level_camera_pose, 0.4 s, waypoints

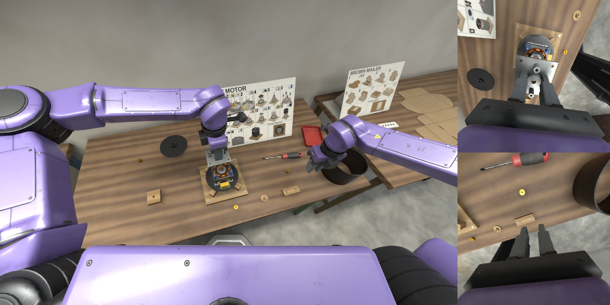R 319 543 278, 0 100 0, 99 0 10, 22. L -40 467 298, 0 100 0, 26 0 -96, 28. Base. Head 0 57. Camera 714, 0 84 54, 100 0 0
R580636320500600500599500510022 L490617324500600500526500404028 B500500500 E500500

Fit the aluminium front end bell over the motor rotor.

L492620324500600500526500404017 E500499
